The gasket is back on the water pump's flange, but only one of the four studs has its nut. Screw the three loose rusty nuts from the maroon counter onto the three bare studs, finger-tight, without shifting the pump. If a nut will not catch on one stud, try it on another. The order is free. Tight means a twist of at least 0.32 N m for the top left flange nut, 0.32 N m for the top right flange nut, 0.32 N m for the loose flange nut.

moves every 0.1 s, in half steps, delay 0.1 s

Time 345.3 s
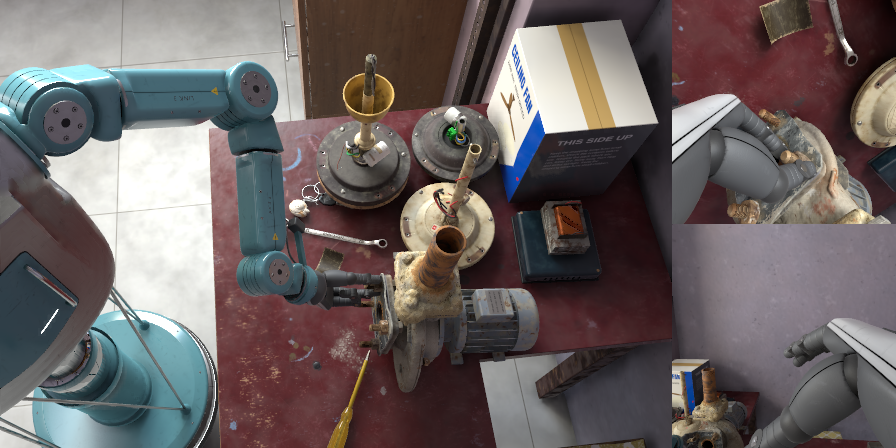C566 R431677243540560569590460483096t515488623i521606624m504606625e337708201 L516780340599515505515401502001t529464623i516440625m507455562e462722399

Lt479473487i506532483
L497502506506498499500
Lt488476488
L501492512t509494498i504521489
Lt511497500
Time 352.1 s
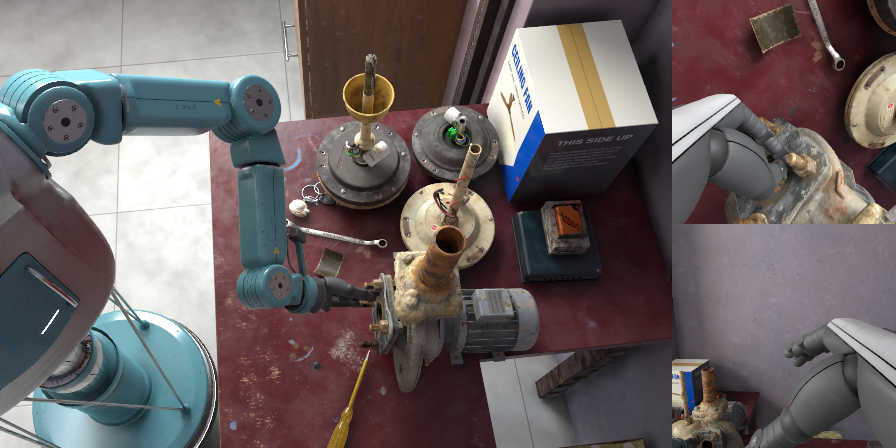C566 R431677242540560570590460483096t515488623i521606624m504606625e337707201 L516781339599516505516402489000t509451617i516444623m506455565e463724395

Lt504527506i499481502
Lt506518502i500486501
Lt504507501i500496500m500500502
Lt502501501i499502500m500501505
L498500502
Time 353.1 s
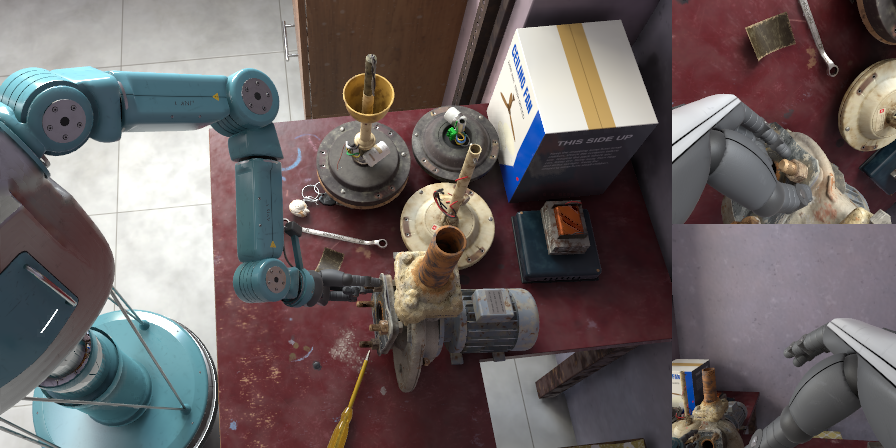C566 R431677243540560569590460483096t515488623i521606624m504606625e337708201 L514780342599515506515402489021t515478624i515428626m506457574e462723397

L500500498461494497500t500498500i500503500
L500502498421488495500t500492498i501510498m500500498
L498500502405486495500t500496499i500505499m500499500
L500498500405486495500t500501500i500499500
L500500498405488495500m500500501
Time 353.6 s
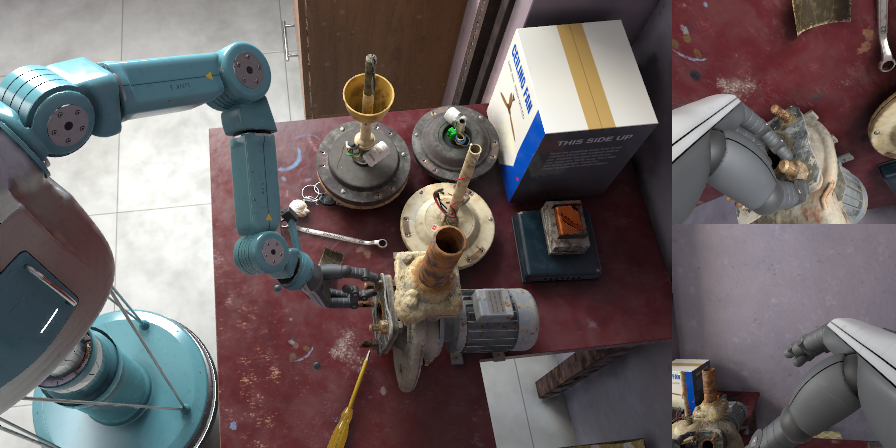C566 R431677243540560569590460483096t515488623i521606624m504606625e337708201 L515780342599514507509414550014t515473623i515433625m506456574e457718409

L500500500411488495500i500498501
L502500502443494497500t500500501
L506500499t500499500
Lt500499500
L504500498500500500500
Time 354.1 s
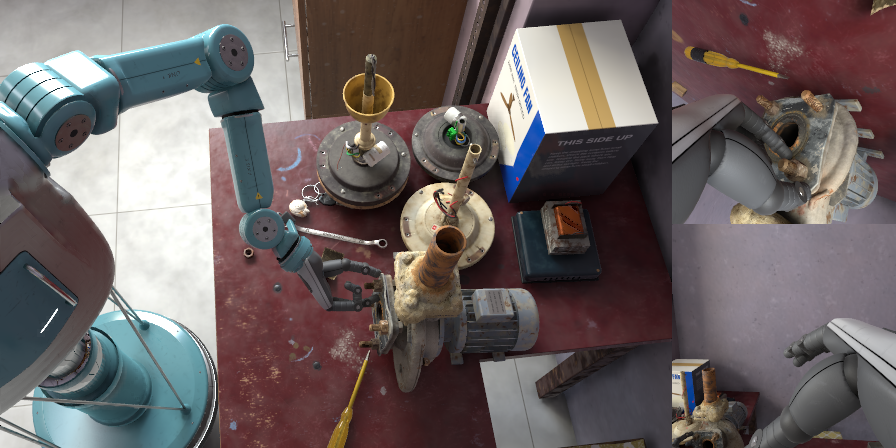C566 R431677243540560569590460483096t515488623i521606624m504606625e337708201 L515780341599514506504442582017t515475624i515431626m506457574e452718415

hold
Lt500495500i500506500
hold
Li500507499
Lt500496500i500507499
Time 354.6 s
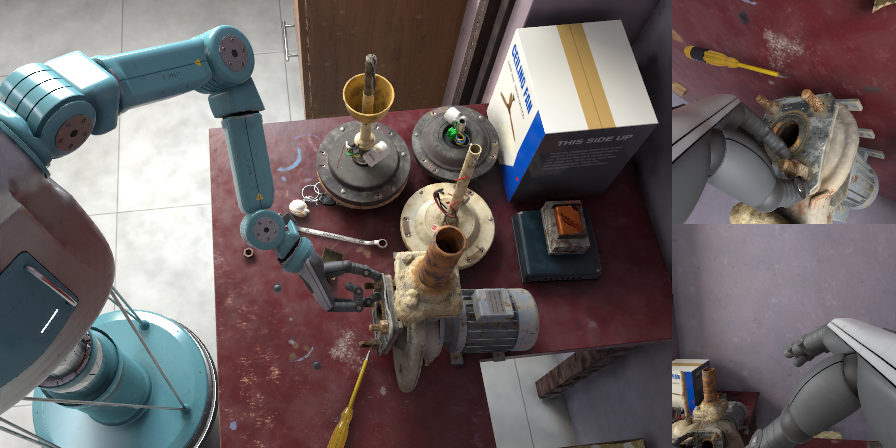C566 R431677243540560569590460483096t515488623i521606624m504606625e337707201 L516781341599515506504443582010t515471624i516437626m506457574e452718414

Lt500496500i501506500
Lt500500499i500501500
Lt502484495i503516494m500500498
Lt504468486i506531484m500500497
Lt505458478i508539475
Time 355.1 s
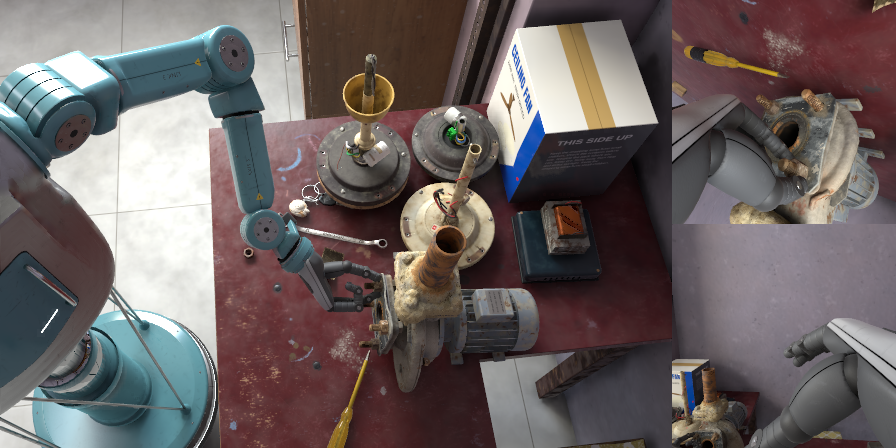C566 R431677243540560569590460483096t515488623i521606624m504606625e337707201 L516781341599515506504442582005t515468624i516441625m506457572e452718414

Lm500500497
L498500500514502500500t506459478i508539475m500500497
L500500500540506501500i508539476m500500497
L500500498559508503500m500500497
L500500498565508504500
L500500498565510504500m500500497
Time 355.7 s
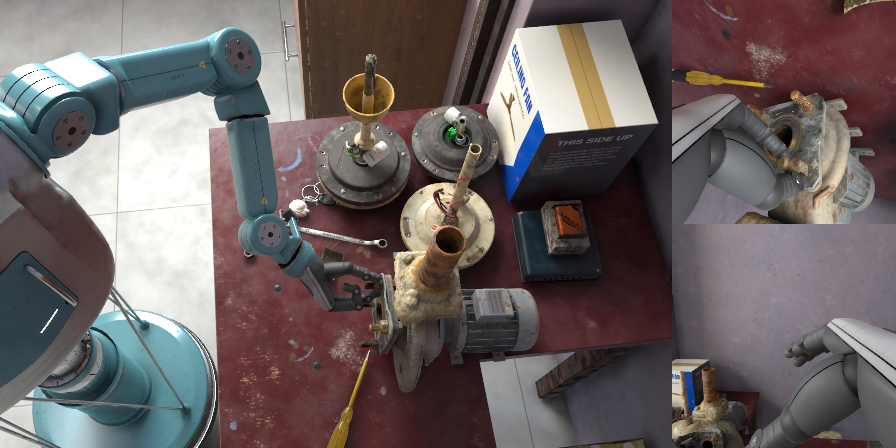C566 R431677243540560569590460483096t515488623i521606624m504606625e337707201 L516780341599514506507421560004t520467623i516441625m507456568e457718410

L498502498565510504500
L498504500567510504500t497461479i509539475m500500497
L498504502567510504500
L498504502553506504500t491463480i509539475m500499498
L498504504527502503500
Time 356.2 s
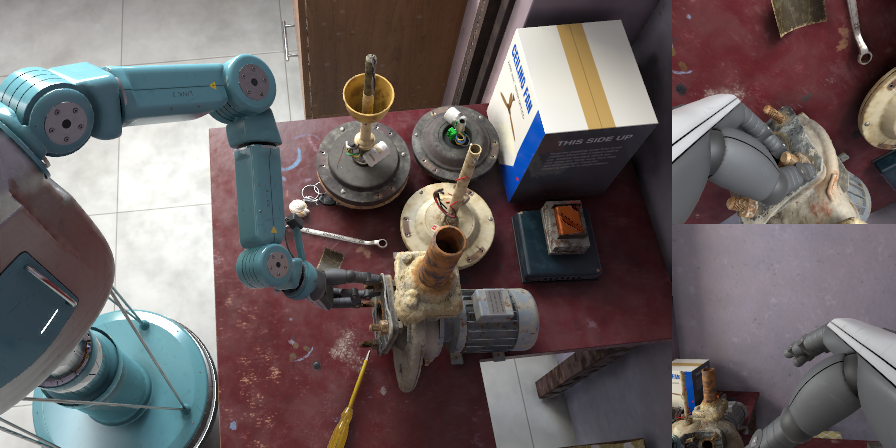C566 R431677243540560569590460483096t515488623i521606624m504606625e337707201 L516780340599514505514401505000t530464622i516442625m507456564e462722399

Lt485464480m500499498
L497502506502498500500
Lt483464480i508539474
hold
L497502508506500499500
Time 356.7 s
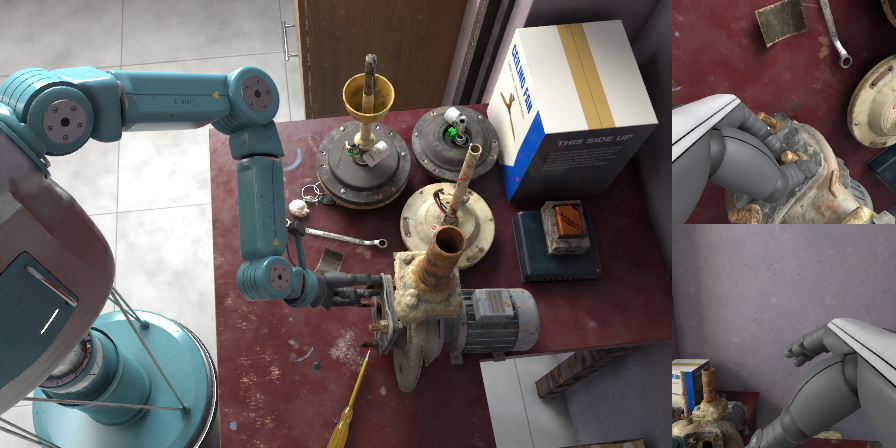C566 R431677243540560569590460483096t515488623i521606624m504606625e337708201 L516781340599515505515401499000t531464622i516442625m507455562e462723398

L497502508512500501500t481464480
L497502510514500500500
Li508540473
hold
hold
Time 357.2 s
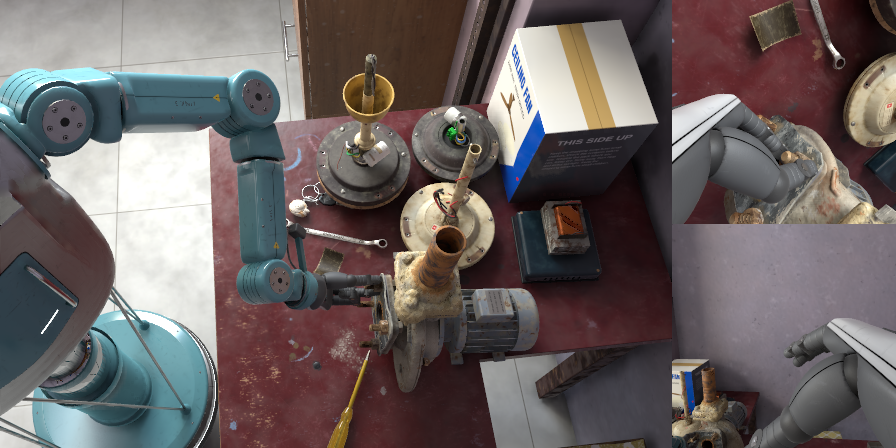C566 R431677243540560569590460483096t515488623i521606624m504606625e337707201 L516781340599515504516401493000t531464622i516442625m507455562e463723397

L497502510510498499500
L497502510514500500500t481464479i508541472
L497502510512500499500
hold
hold
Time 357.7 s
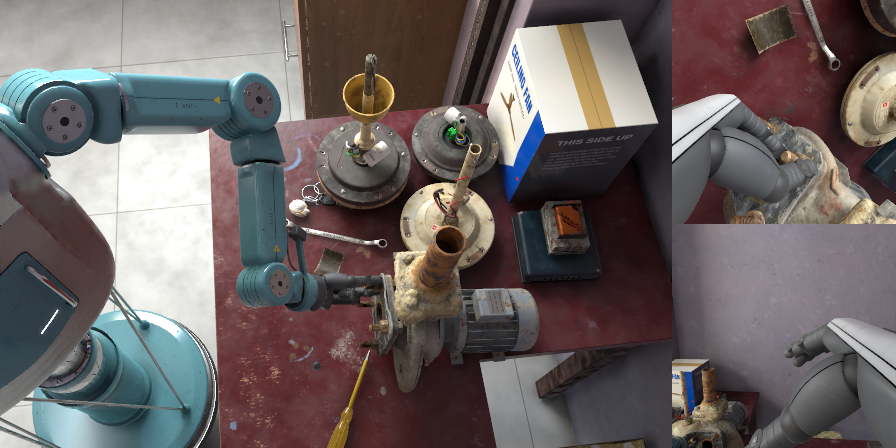C566 R431677243540560569590460483096t515488623i521606624m504606625e337707201 L516781340599515504515402488000t532463622i516442625m507455562e463724396

Lt486471486i506533481
Lt494490497i502512495
L493500511t500501500i500499500
L490498515t499501500i500498500
Lt499502500i500499500
L497498506t499502500i500500499
Lt497507501i500496500m500500502
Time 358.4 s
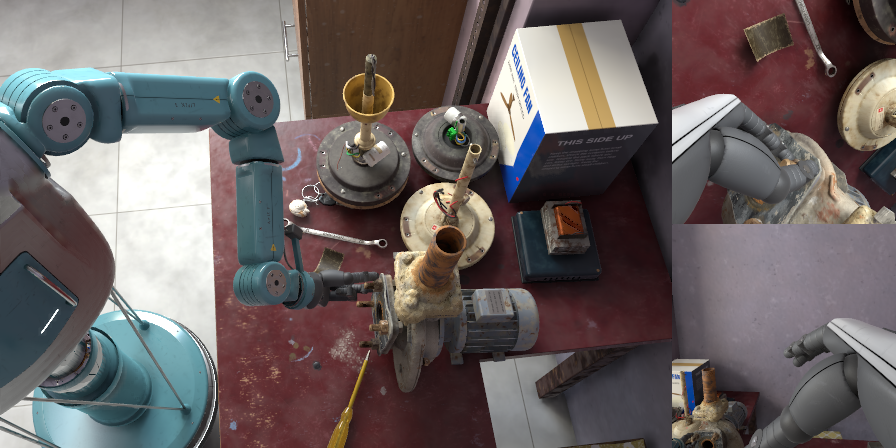C566 R431677243540560569590460483096t515488623i521606624m504606625e337707201 L514781342599515505515402486004t532465622i515437625m507455562e462724396

Lt491512502i500490500
Lt488511502i500489500m500500505
Lt489507501i500495500m500502508
Lt492503500m500502508
Lt495501500m499501506
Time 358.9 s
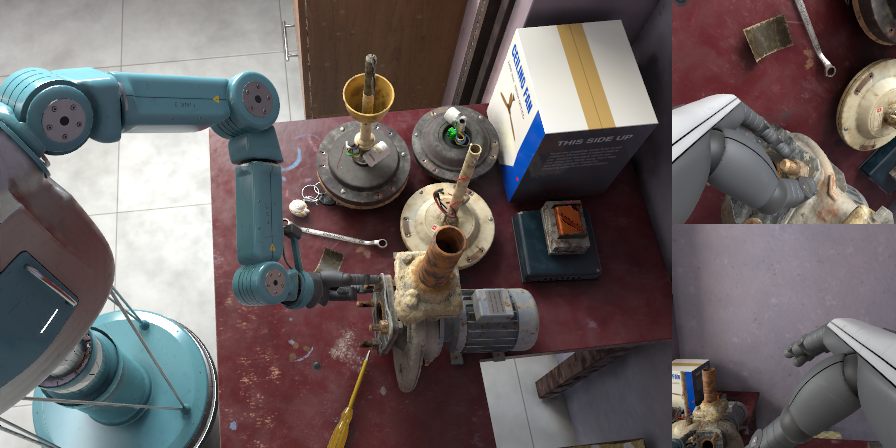C566 R431677243540560569590460483096t515488623i521606624m504606625e337707201 L514781341599514505515402486020t520477624i515428625m507456569e462724396

Lm499500503e486514504
Le474528505
Lt499500500m500499501e470532506
Le468532504
L500498500500500500500e466532502
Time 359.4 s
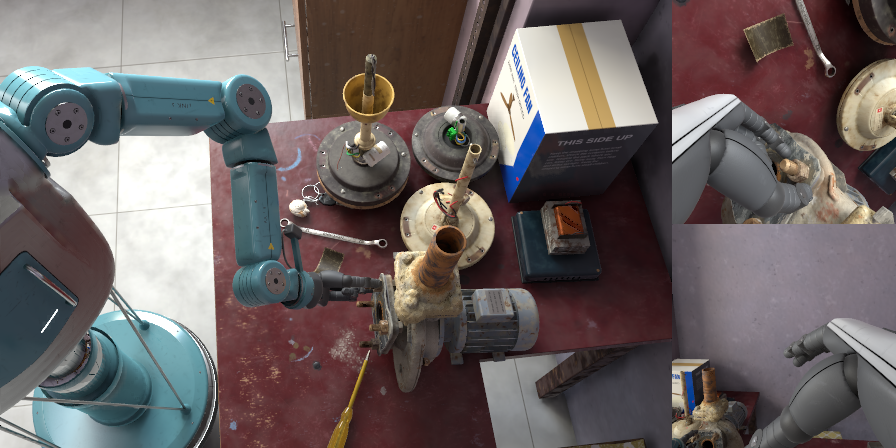C566 R431677243540560569590460483096t515488623i521606624m504606625e337708201 L514781341599514505515402486020t516478624i515428625m506457574e457730397

L484498500e470526504
L457494497e479516507
L439490495495494505500e483510506
L431486496487486510500
L441488497482478514500
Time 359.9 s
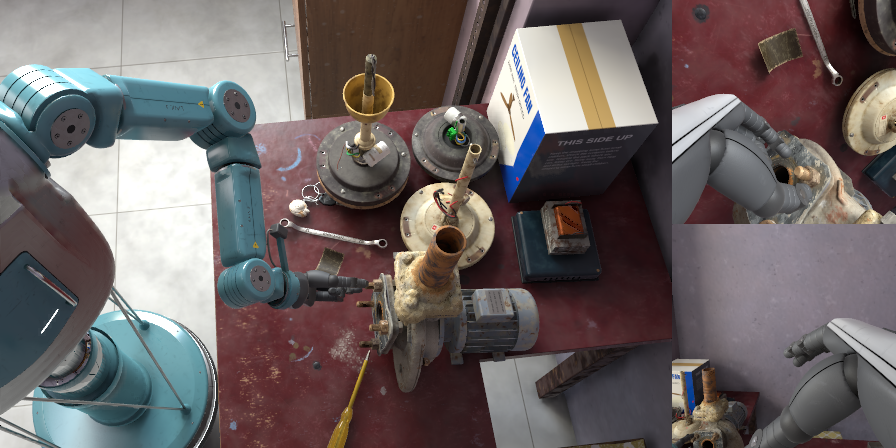C566 R431677243540560569590460483096t515488623i521606624m504606625e337707201 L505779341598517508518402490021t515478624i515428625m506456574e450734399

L459490497480476517500
L472494499478474519500
L474496501478474519500
L474496503478476519500
L476496505478476519500
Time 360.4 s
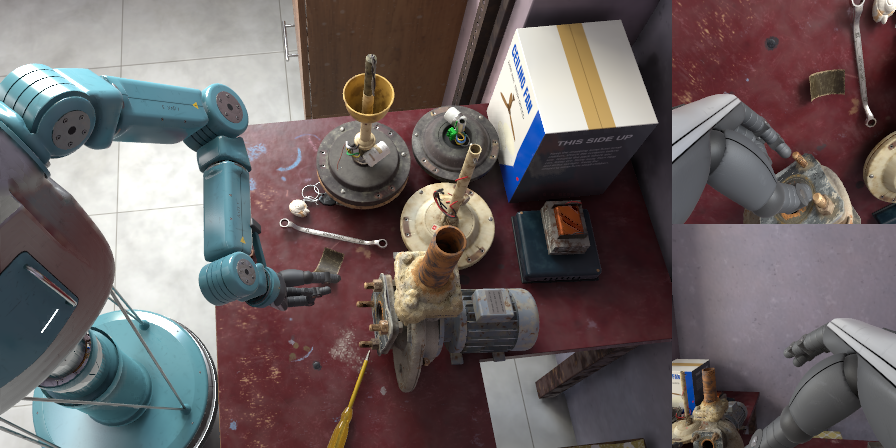C566 R431677243540560569590460483096t515488623i521606624m504606625e337707201 L494778341590536524533407514021t515478624i515428625m506456574e448736399

L477498507476474519500
L475502507476474519500
L475504509478476519500
L475504511478476519500
L473506513478474519500e472506517
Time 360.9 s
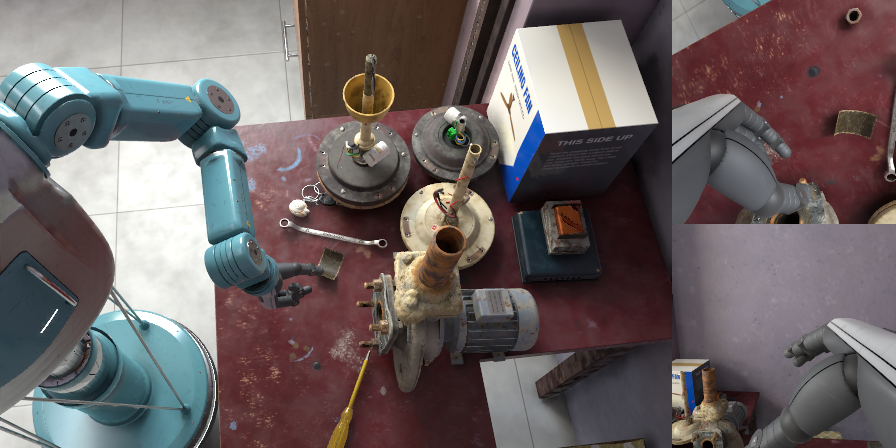C566 R431677243540560569590460483096t515488623i521606624m504606625e337707201 L487779344575557533542420542021t515478624i515428625m506456574e443737403

L474508515478474519500
L474508515478476517500
L474510517478476517500
L474512519478474519500
L472514521478474519500
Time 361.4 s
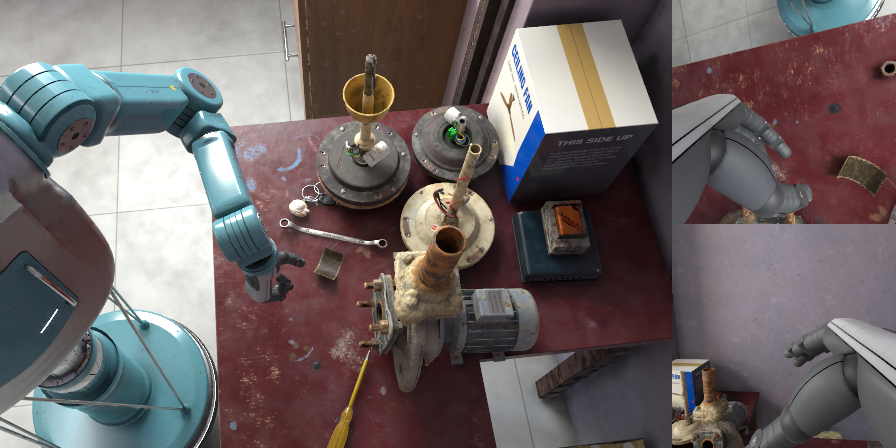C566 R431677243540560569590460483096t515488623i521606624m504606625e337707201 L479782348556575535541438567021t515478624i515428625m506456574e434737409

L473516523478476519500
L473518525478476519500e445502525
L473520525478476519500
L471520528478474519500
L471522530478474519500
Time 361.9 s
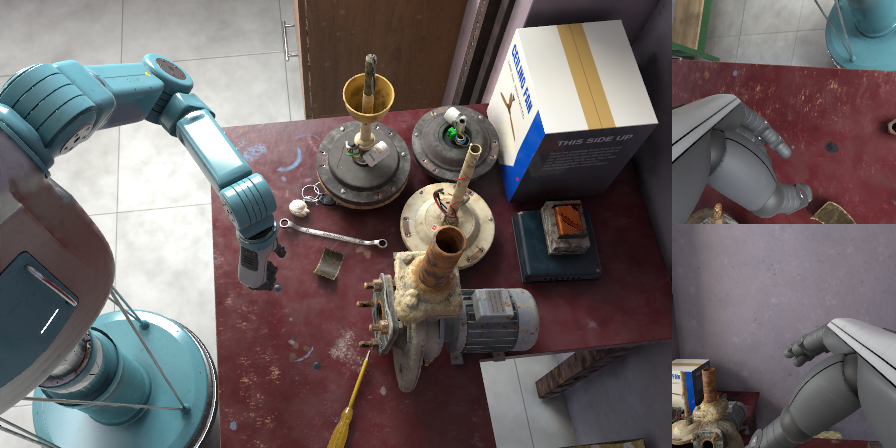C566 R431677243540560569590460483096t515488623i521606624m504606625e337708201 L471787354534590528532461586021t515478624i515428625m506456574e420737416

L472526532478476517500
L472526532478476517500
L470528534478476519500
L470530536478476519500
L470532536478474519500
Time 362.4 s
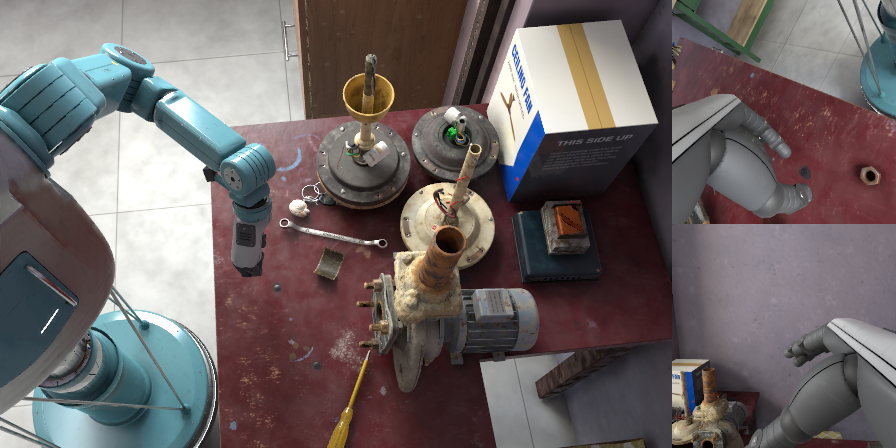C566 R431677243540560569590460483096t515488623i521606624m504606625e337708201 L462794362512598513515485598021t515478624i515428625m506456574e404735419

L474528531482478516500e451500494
L479522525485484512500
L486514516491490507500
hold
hold
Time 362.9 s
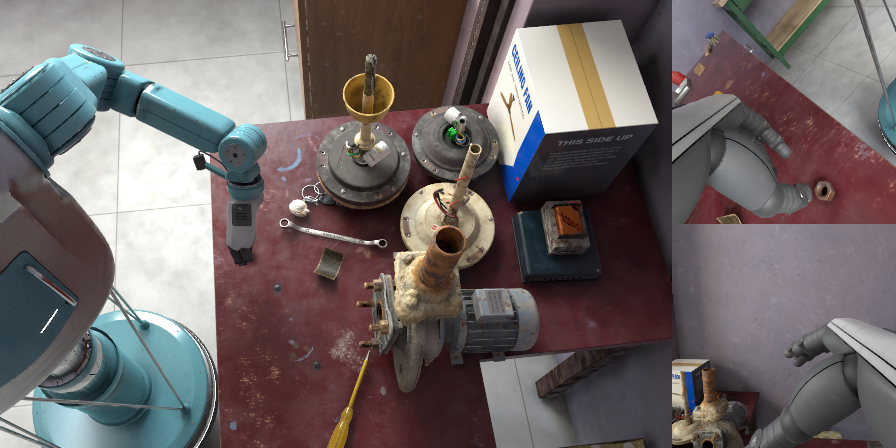C566 R431677243540560569590460483096t515488623i521606624m504606625e337707201 L456800368500600500500500600021t515478624i515428625m506456574e396735418

L502502500
L500510504500502500500
L501520506
L501526508500504500500
L501528508
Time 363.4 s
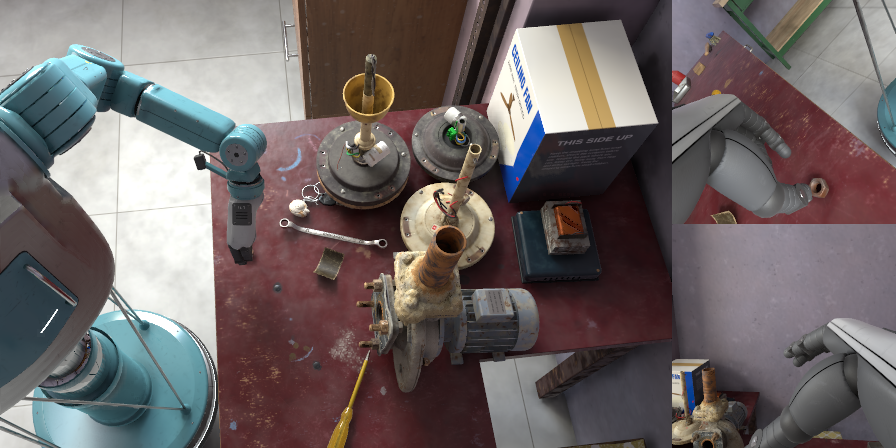C566 R431677243540560569590460483096t515488623i521606624m504606625e337707201 L456803369500600500501500600021t515478624i515428625m506456574e397735418

L500530504
L500532500500502500500
L500528500
L500522500
L500514500
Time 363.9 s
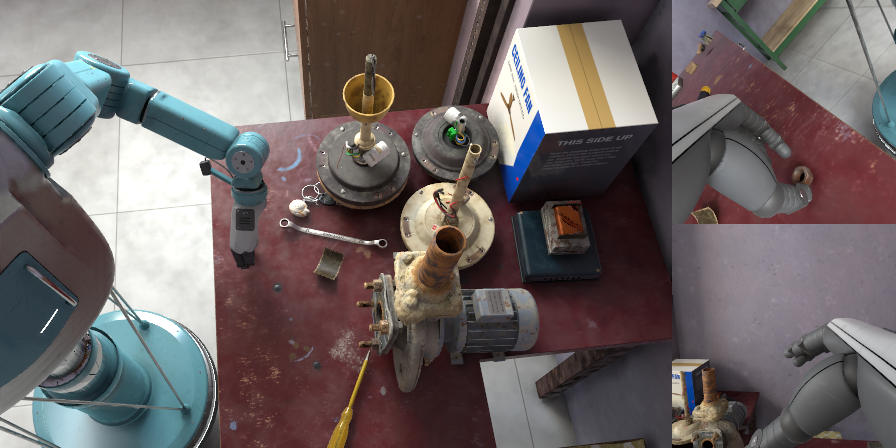C566 R431677243540560569590460483096t515488623i521606624m504606625e337707201 L456810370500600500503500600021t515478624i515428625m506456574e398738416

L500508500
hold
hold
hold
L500500502i500501500
L500500504t500496500i500504500
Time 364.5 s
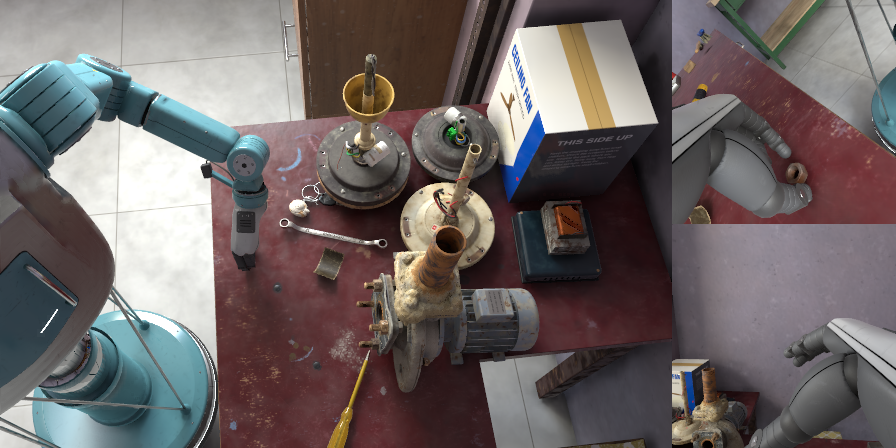C566 R431677243540560569590460483096t515488623i521606624m504606625e337707201 L456812370500600500503500600021t515478624i515428625m506456574e398738415

Lt500499500i500501500
Lt500494500i500506500
Lt500489500i500511500
Li500511500
Lt500497499i500504499
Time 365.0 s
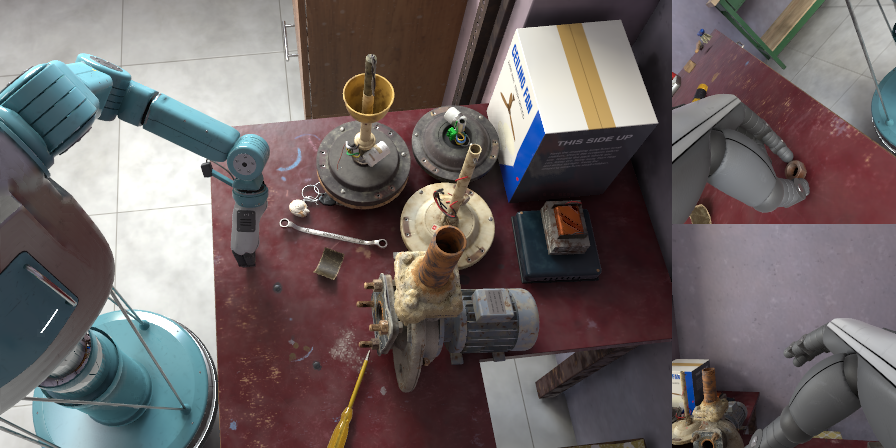C566 R431677243540560569590460483096t515488623i521606624m504606625e337707201 L456812370500600500503500600008t515469625i515436626m506456574e398738415

Lt501493497i502508496m500500497
Lt501487495i502514494
Li502512496m500500497
Lm500500497
Lt502487496m500500497
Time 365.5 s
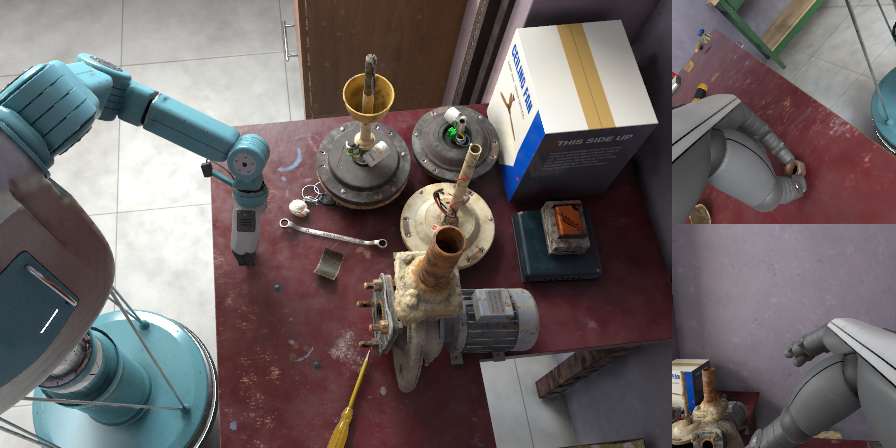C566 R431677243540560569590460483096t515488623i521606624m504606625e337707201 L456812370500600500503500600006t514468623i516439624m506456570e398738415

Li501512496m500500497
Lm500500497
hold
L500492500m500500497
L500482498
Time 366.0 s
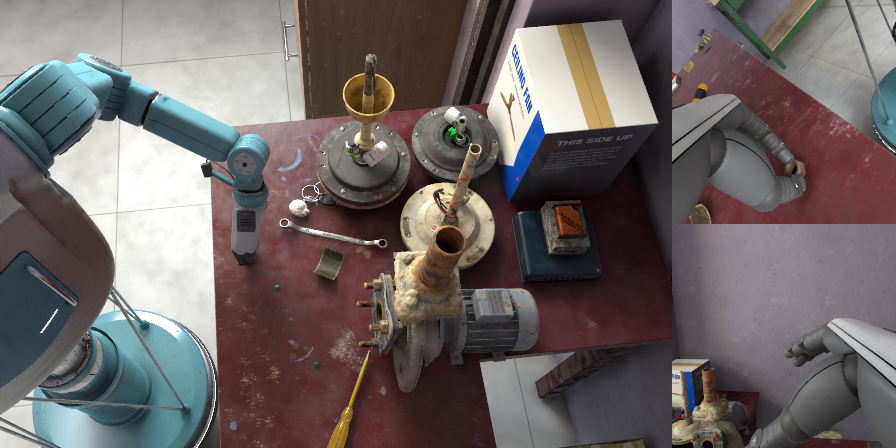C566 R431677243540560569590460483096t515488623i521606624m504606625e337707201 L456811370500600500503500600006t515468623i515439624m506456566e398738416

L503466490503500494500t503487496m500500497
L510458479504502485500
L516462464505506477500
L523472453509508471500
L526480451508508467500
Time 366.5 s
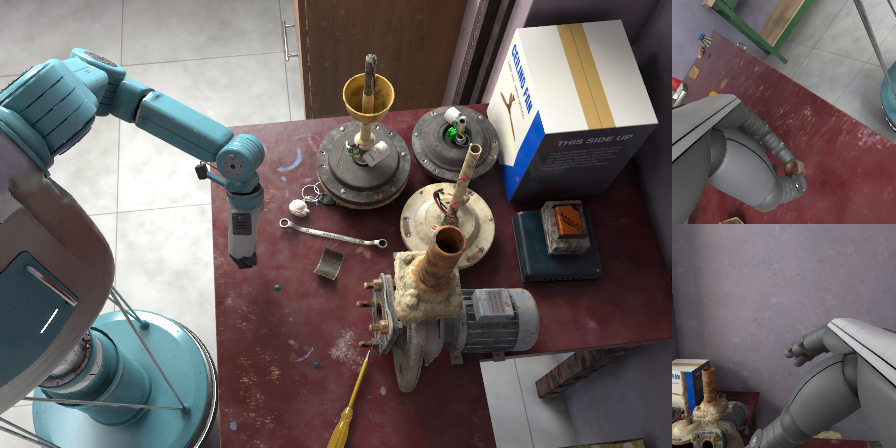C566 R431677243540560569590460483096t515488623i521606624m504606625e337707201 L460802363516599505506494600006t515468623i515438624m506456563e396737416

L526484451508508467500e489520475
L525488455508508467500e489522471
L525488457510510465500e489520471
L528490460510510465500
L528492464508508467500
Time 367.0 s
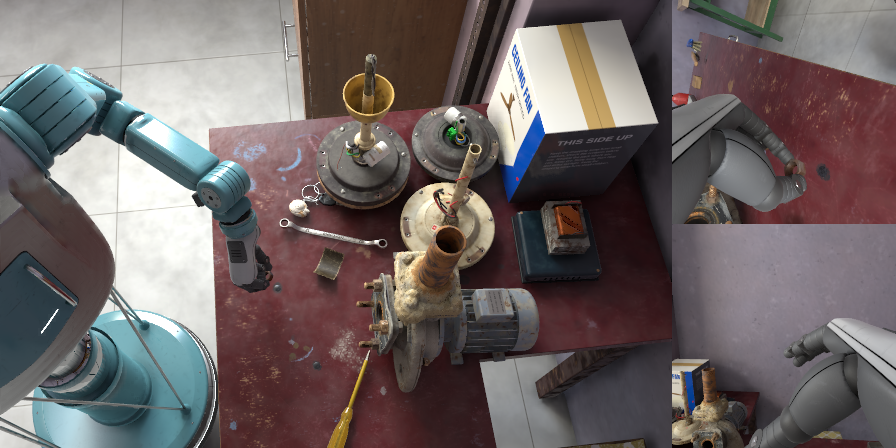C566 R431677243540560569590460483096t515488623i521606624m504606625e337707201 L468799352547588510511483598006t515468623i515438624m506456563e393742409

L526494467508508467500
L526494469508508467500
L529496470508508467500
L529498474510508467500
L530500478510508465500
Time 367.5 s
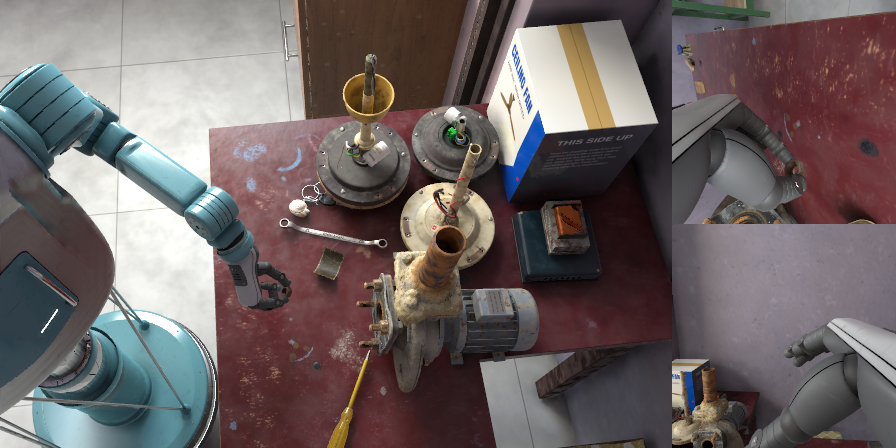C566 R431677243540560569590460483096t515488623i521606624m504606625e337708201 L477797344572569513511471595006t515468623i515438624m506456563e391746402

L530500480508510465500e503506492
L530502484508510467500e509504495
L533504486508508467500e509506493
L533504488508508467500e509506491
L533506492510508467500e507508487
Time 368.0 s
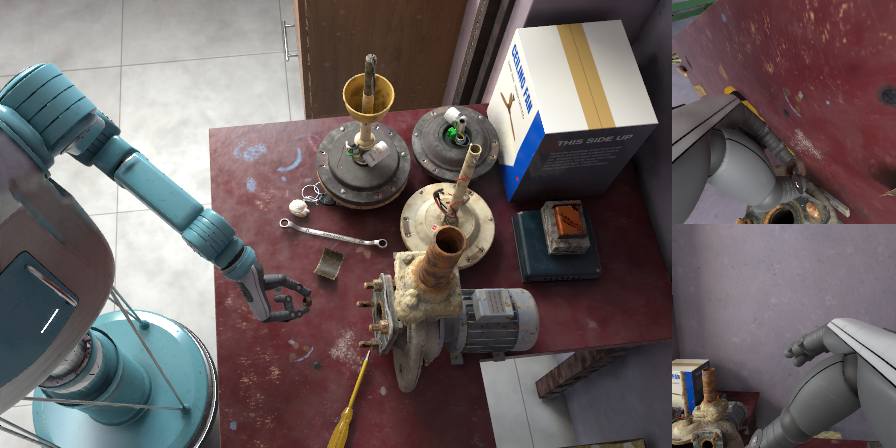C566 R431677243540560569590460483096t515488623i521606624m504606625e337708201 L487796339590542510508460591006t515468623i515438624m506456563e393748399

L534506494510508467500
L534508496508508467500
L528508499507506473500
L518506500506506481500
L510502501503504490500
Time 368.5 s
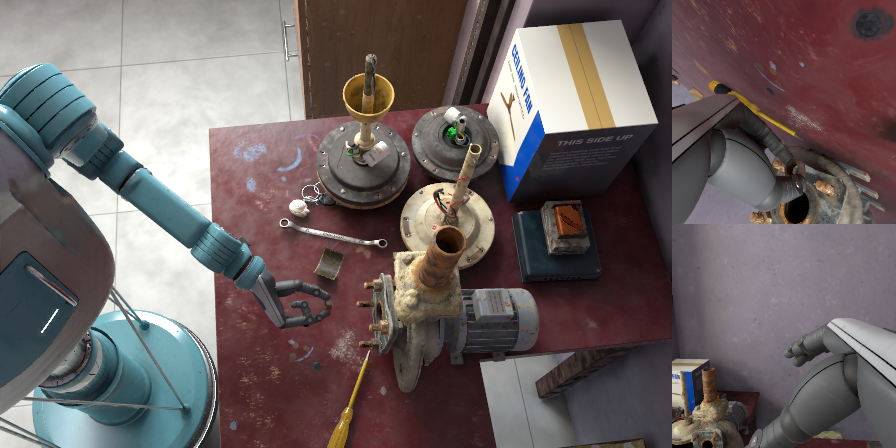C566 R431677243540560569590460483096t515488623i521606624m504606625e337708201 L495797338599516506502452588006t515468623i515438624m506456563e394750394

hold
hold
hold
L514502500
L529504503
L536506502
